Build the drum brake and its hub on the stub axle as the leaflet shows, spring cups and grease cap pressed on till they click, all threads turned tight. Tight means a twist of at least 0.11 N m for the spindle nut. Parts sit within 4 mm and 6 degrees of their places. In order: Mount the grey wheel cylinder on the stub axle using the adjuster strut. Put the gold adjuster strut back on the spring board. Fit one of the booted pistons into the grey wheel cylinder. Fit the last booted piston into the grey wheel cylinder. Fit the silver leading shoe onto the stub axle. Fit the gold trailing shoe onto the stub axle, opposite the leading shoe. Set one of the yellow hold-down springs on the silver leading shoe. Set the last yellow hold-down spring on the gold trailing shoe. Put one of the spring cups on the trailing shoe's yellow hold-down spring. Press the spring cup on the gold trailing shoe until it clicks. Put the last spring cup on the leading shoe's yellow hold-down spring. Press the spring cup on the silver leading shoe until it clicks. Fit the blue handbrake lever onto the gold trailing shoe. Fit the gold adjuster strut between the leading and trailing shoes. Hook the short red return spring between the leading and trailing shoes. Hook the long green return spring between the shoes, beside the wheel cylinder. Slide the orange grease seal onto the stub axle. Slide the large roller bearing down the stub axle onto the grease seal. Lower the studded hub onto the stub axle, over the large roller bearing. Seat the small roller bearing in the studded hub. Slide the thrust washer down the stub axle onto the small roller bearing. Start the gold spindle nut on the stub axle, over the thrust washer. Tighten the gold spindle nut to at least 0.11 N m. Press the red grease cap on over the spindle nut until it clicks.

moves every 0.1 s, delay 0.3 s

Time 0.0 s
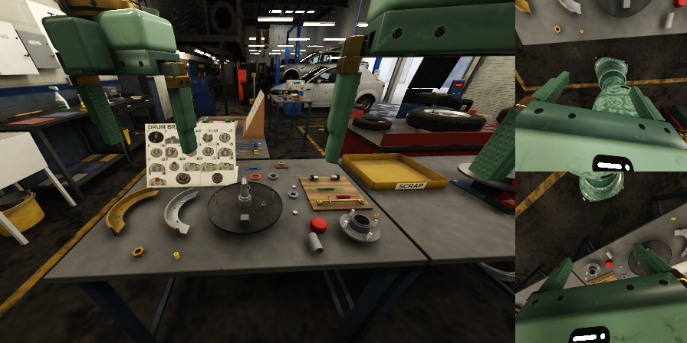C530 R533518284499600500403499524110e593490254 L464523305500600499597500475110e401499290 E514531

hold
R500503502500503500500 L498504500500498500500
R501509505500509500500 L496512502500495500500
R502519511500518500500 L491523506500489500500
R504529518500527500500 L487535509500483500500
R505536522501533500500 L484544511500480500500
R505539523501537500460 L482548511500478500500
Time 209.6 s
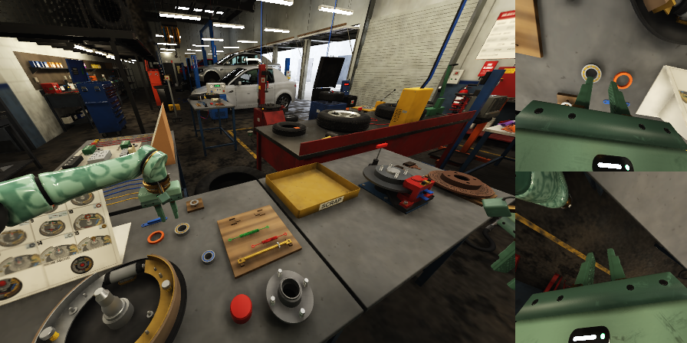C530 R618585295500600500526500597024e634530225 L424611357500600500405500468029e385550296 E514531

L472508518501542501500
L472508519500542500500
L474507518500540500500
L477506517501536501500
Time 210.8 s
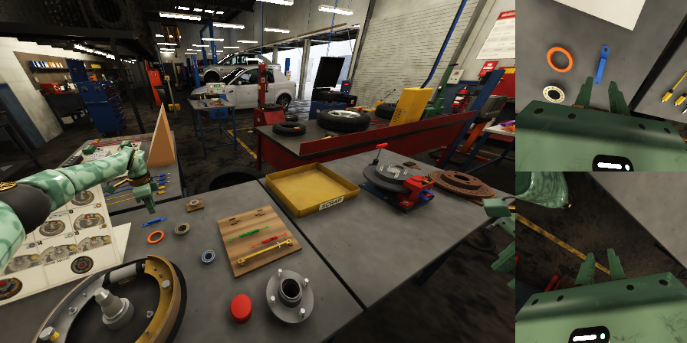C530 R618585295500600500526500597024e634530225 L398619376500600500452500588029e395551304 E514531

hold
L501512499499501500500
L503524499499502500500
L503526500500502500500
L501522500
L500516499
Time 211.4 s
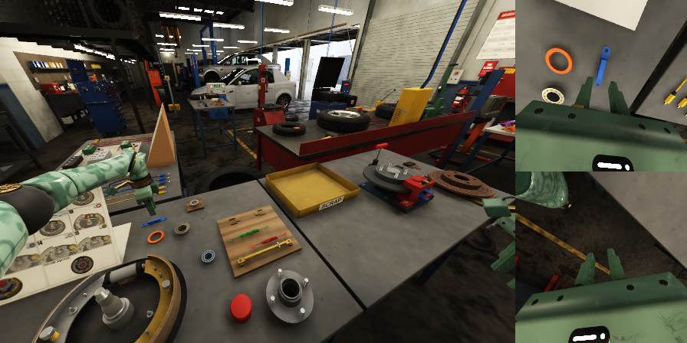C530 R618585295500600500526500597024e634530225 L398623376500600499453501588029e395552305 E514531

L500511499
L500505500
hold
hold
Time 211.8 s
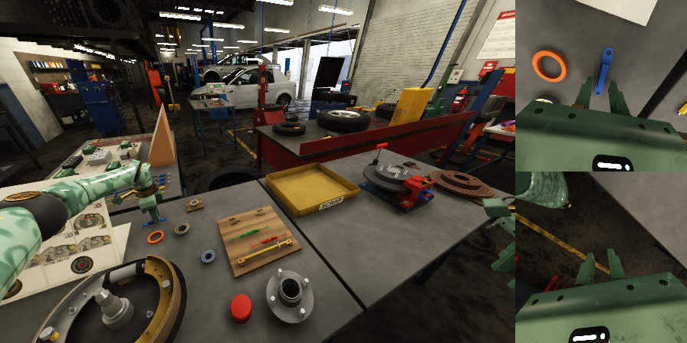C530 R618585295500600500526500597024e635530225 L399632376500600499454501589029e398557306 E514531

L500500499500500500471
hold
hold
hold
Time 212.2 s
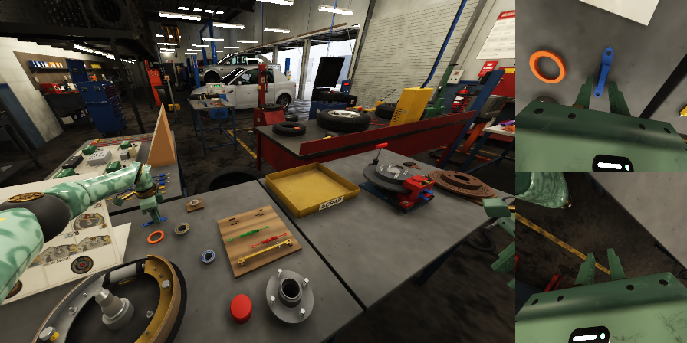C530 R618585295500600500526500597024e634530225 L399632376500600500454501589026e398558306 E514531

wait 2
L500494499
L502487499
L509480495
L519477490
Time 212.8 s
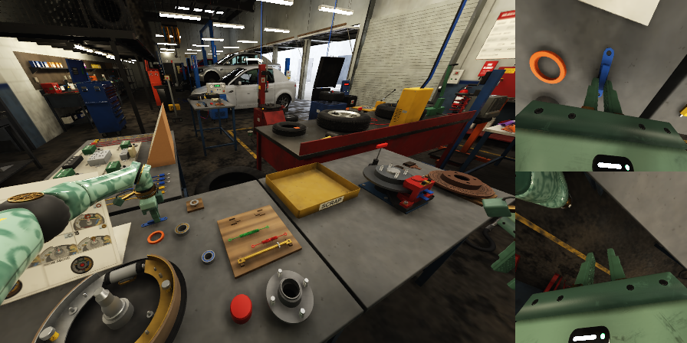C530 R618585295500600500526500597024e634530225 L399632376500600499454501589011e398558306 E514531

L531478484
L541482479
L546484476
L548485475
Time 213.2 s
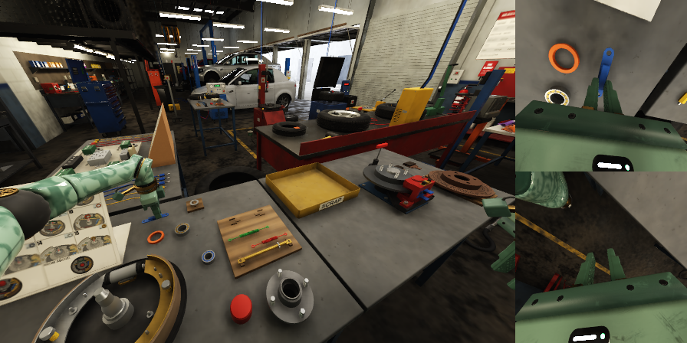C530 R618585295500600500526500597024e635530225 L405624373500600500454500589011e394554303 E514531

L548486476
L548486476
L546486477
L543487478
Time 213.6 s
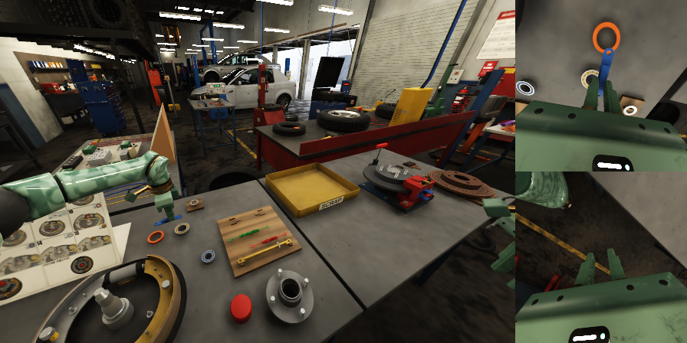C530 R618585295500600500526500597024e634530225 L425617363500600500454500589011e389550300 E514531

L533490483
L521493489
L510496495
hold
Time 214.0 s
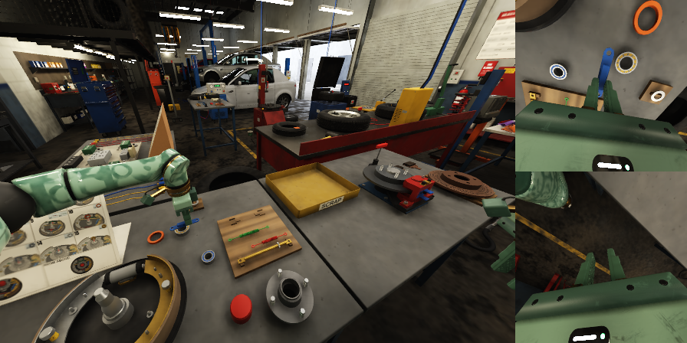C530 R618585295500600500526500597024e634530225 L444612353500600500454500589011e391549302 E514531

hold
hold
B500501502
B499503511
B497507523
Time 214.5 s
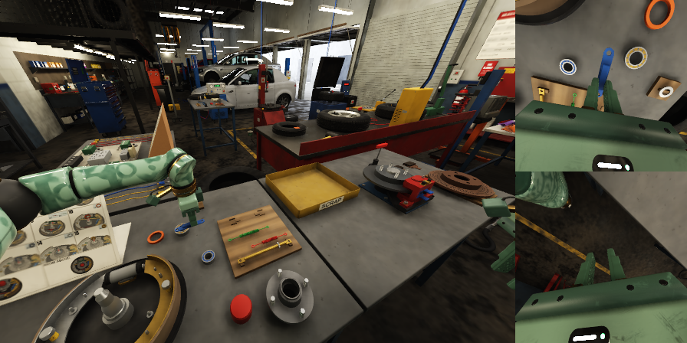C530 R618585295500600500526500597024e635530225 L448610351500600499454501589011e393548303 E514531

B495510535
B494513546
B493516555
B492518564
